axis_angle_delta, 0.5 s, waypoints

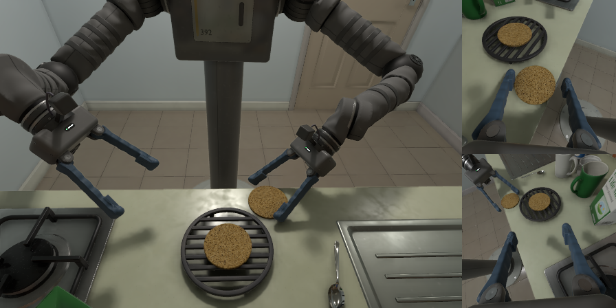R 633 -140 121, 20 71 -67, 96 -27 0, 103. L 565 124 13, 36 -68 -64, -91 -40 -9, 106. Camera 935 38 485, -73 0 -68, -2 100 2

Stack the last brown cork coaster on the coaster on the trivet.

right position: 0.0 0.0 0.0; rotation: -0.63 0.61 0.48 0.1
left position: -0.4 -0.3 -0.5; rotation: -0.21 0.98 -0.02 1.6; gripper: 8.8
